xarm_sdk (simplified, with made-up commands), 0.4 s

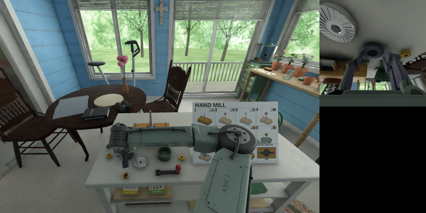R 667 227 28, 48 18 -86, -34 94 0, 53. Base. Camera 246 10 550, 86 10 -50, 12 -99 0
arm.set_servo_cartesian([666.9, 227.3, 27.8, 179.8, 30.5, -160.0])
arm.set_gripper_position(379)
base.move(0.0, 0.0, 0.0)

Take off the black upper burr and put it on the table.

arm.set_servo_cartesian([666.9, 227.3, 25.8, 179.7, 30.0, -160.0])
arm.set_gripper_position(517)
